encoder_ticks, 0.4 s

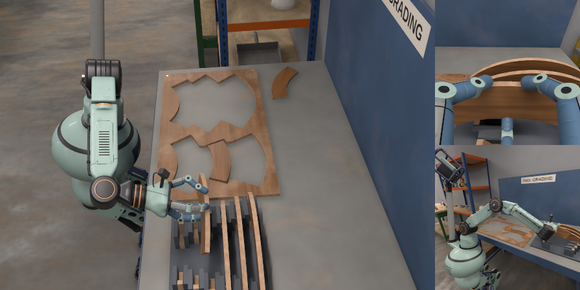R joints 82 49 70 90 82 1, 304 -615 177, 97 2 -26, -11 -87 -48, 59, tips 0 -30 145, 24 15 145, -47 27 146. Torso joints 180. Base. Camera 353 -1494 1115, 0 76 -65, 100 -4 -5
2983,2601,2850,3067,2985,2059,59,0,-30,145,24,15,145,-47,27,146,180,0,0,2048

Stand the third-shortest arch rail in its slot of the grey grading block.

2982,2748,2697,3218,3046,2035,44,-1,-28,145,15,18,143,-25,16,143,180,0,0,2048
